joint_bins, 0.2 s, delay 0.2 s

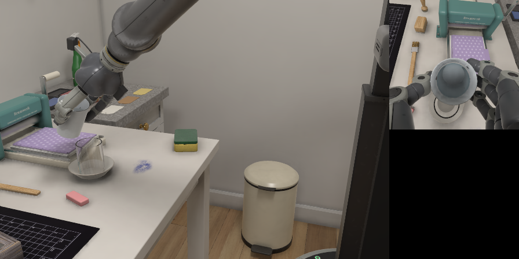R joints 38 66 -43 83 -123 -9 -96, 292 -767 157, -9 -69 -71, -100 6 7, 61, tips 0 -44 176, 30 29 178, 0 40 178, -30 28 178. Torso joints 819. Camera 1012 -217 448, -88 -30 -37, -33 95 0

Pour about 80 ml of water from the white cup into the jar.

128 128 128 128 128 128 128 77 128 128 128 128 128 128 128 128 128 128 128 128 128
